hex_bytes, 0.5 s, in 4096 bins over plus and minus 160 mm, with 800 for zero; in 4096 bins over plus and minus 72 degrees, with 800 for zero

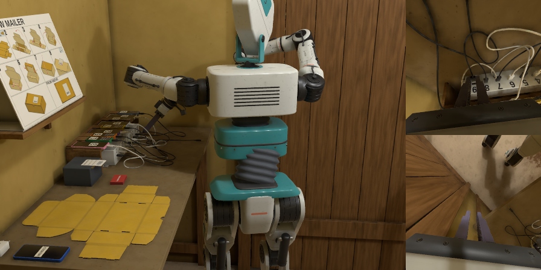R 149 550 2169, -10 98 16, -85 0 -53, 20. L -289 653 2135, -65 76 8, -12 0 -99, 15. Base. Camera 703, 0 31 95, 100 2 0

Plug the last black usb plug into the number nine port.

800800800800800800D887887F38738047F37FCFFF800800800
